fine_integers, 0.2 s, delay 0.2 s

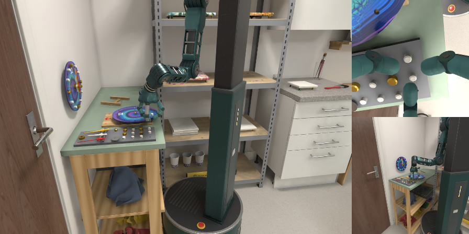R 154 322 917, 1 -1 -100, -100 8 -1, 29, tips 0 -23 137, 20 11 136, -20 12 136. Base. Camera -448 1109 1330, 47 -80 -38, -86 -50 0
15359,32197,91738,-21352,23022,-138,2944,0,-2328,13682,1964,1134,13596,-2001,1155,13593,0,0,0

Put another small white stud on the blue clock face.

12998,36137,88419,-22791,21627,22,2913,0,-2321,13683,1977,1137,13589,-1995,1190,13586,7,0,2
